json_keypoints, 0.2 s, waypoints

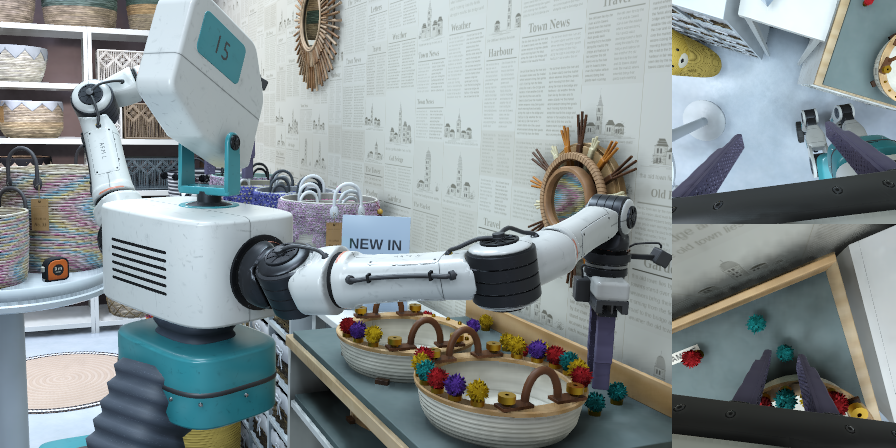R 441 -530 878, 0 0 -100, -81 -59 0, 40. L 327 296 1156, 0 0 -100, 0 -100 0, 128. Base. Camera -646 -1027 1274, 70 70 -14, 71 -70 2
{"right": {"points": [441.2, -530.1, 998.3, 465.3, -511.9, 878.3, 416.8, -547.4, 878.3]}, "left": {"points": [326.8, 296.0, 1275.9, 326.8, 221.9, 1156.0, 326.8, 369.9, 1155.9]}, "base": [0.0, 0.0, 0.000]}

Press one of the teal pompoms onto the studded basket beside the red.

{"right": {"points": [441.1, -530.1, 976.3, 465.3, -512.0, 856.4, 416.8, -547.4, 856.2]}, "left": {"points": [326.8, 295.9, 1276.0, 326.8, 221.8, 1156.0, 326.8, 369.8, 1155.9]}}
